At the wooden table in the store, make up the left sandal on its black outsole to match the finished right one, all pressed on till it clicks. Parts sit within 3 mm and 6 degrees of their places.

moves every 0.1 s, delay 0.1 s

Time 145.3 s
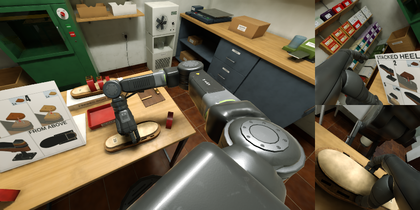C550 R475627312502600499544498410065t515507625i524588626m506587625r489543556l478542551e533569347 L361551274461591515585541466096t515512623i524394624m507394625r490460566l478461560e374544189 E462548

R501493500t500497500i500499500m500501500
R501491500i500499500m500501500r500500501l500500501
Rr500500503l501498503
Rm500501500r500499504l501497504
Rr500498507l500499503
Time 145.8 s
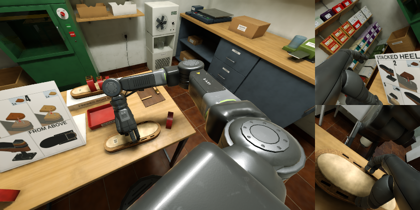C550 R475625312502600498544498410068t515505625i524588626m506588625r490542559l478540554e534568347 L361551274461591515585541466096t515512623i524394624m507394625r490460566l478461560e374544188 E462548

Rr500500504l500500502
Rt500502500i499498500m500497500r500499506l501499505
Rt500508500i499493500m500491500
Rt500512500i500489500m500488500
Rt500511500i500489500m500489500
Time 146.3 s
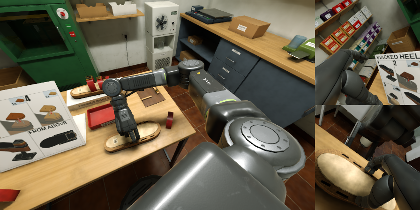C550 R475625312502600498544497410055t515511625i523581626m506580625r490540566l479539559e534568347 L361551274461591515585541466096t515512623i524394624m507394625r490460566l478461560e374544188 E462548

Rt500508500i500495500m500495500
Rt500503500i500496500m500497500
Rt499503500
Rt500502499i500496499m500497499r500500499
Rt500501500i500499500m500500501
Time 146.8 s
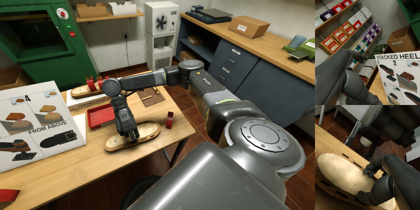C550 R475625312502600498544498410038t515520624i524573625m506573625r490540566l479539560e534568347 L361551274461591515585541466096t515512623i524394624m507394625r490460566l478461560e374544188 E462548

R502499500m500500501
R502501500i500501500
R502502499
R502503499
R501503499
R501504500
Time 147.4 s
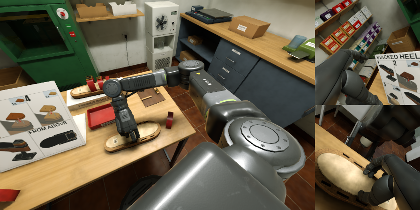C550 R475626312502600498544498410040t515519625i524573625m506574626r490540566l479539560e534569347 L361551274461591515585541466096t515512623i524394624m507394625r490460566l478461560e374544188 E462548

R501504500
R502505500m500500499
R501499500t500501500
Rt500502500
hold
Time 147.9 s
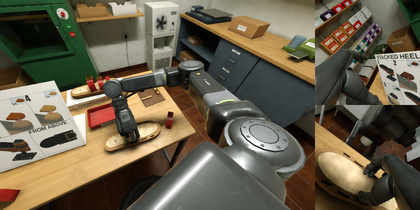C550 R475626312502600499544498410040t515519625i524573625m506574625r490540566l479539560e534569347 L361552274461591515585541466096t515512623i524394624m507394625r490460566l478461560e374544189 E462548

hold
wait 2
R503490500500501501500
R507479502500502502500
R516469509500506504500
R526466516499509506500
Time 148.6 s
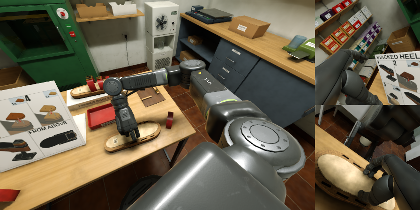C550 R477621313501600499542498409039t515520625i524573625m506574625r490540566l479539560e539566348 L361552274461591515585541466096t515512623i524394624m507394625r490460566l478461560e375544188 E462548

R535468522499513509500
R539471525499514510500e566482494
R541474527499515510500
R541477526499515510500
R541480525499516511500
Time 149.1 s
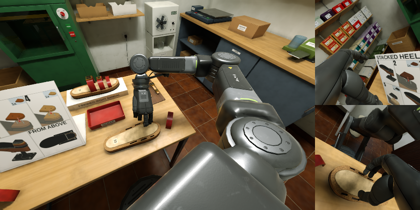C550 R493606324484599499520502402039t515520625i524573625m506574625r490540566l479539560e571558344 L361551274461591515585542466096t515512623i524394624m507394625r490460566l478461560e374544188 E462548

R540481525499516511500
R540482526499516510500
R540483526500515510500
R539485525500514510500
R536487523500514509500
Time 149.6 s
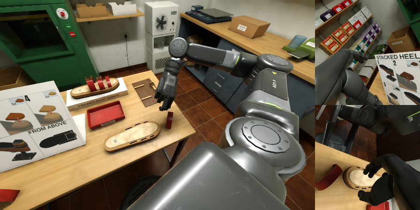C550 R512597338467594504492502400039t515520625i524573625m506574625r490540566l479539560e597553328 L361551274461591515585542466096t515512623i524394624m507394625r490460566l478461560e374544188 E462548

R528490517499511507500
R519492512500507505500
R509496506500503502500
hold
hold
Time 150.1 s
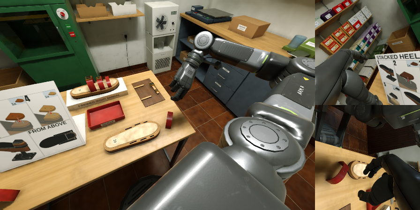C550 R522593345459591509479500402039t515520625i524573625m506574625r490540566l479539560e604550321 L361551274461591515584542466096t515512623i524394624m507394625r490460566l478461560e374544189 E462548

R499499500500500500500
hold
B500502498
B499508494
B499517487
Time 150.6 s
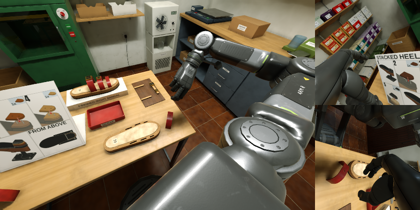C550 R522594345459591509479500402039t515520625i524573625m506574625r490540566l479539560e604550320 L361551274461591515584542466096t515512623i524394624m507394625r490460566l478461560e373544188 E462548

B498526480
B498534472
B497542466
B497549460
B497556456
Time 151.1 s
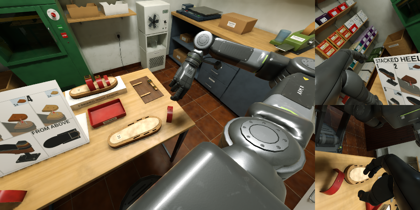C550 R522593345459591509479500402039t515520625i524573625m506574625r490540566l479539560e603550317 L361551273461591515585542466096t515512623i524394624m507394625r490460566l478461560e371544188 E462548

B497561452
B497564448
B497567446
B497570444
R499500500 B497570444
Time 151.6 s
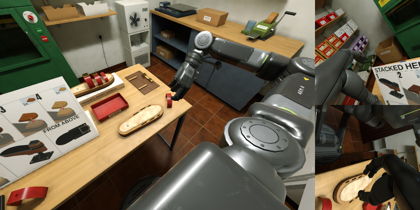C550 R522593345458591509479500402039t515520625i524573625m506574625r490540566l479539560e603550316 L361551274461591515584542466096t515512623i524394624m507394625r490460566l478461560e370544188 E462548

B498569445
B498569445
B497564448
B497561451
B497555455
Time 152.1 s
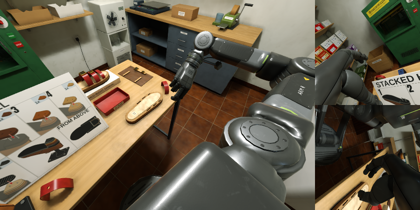C550 R522593345459591509479500402039t515520625i524573625m506574625r490540566l479539560e604550317 L361551274461591515585542466096t515512623i524394624m507394625r490460566l478461560e371544189 E462548

B497550460
B498543466
B498536472
B498527478
B498518485
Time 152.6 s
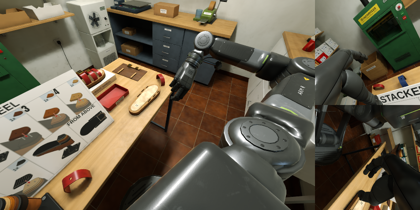C550 R522593345459591509479500402039t515520625i524573625m506574625r490540566l479539560e605550320 L361551274462591515585541466096t515512623i524394624m507394625r490460566l478461560e374544189 E462548

B499509492
hold
hold
hold
hold
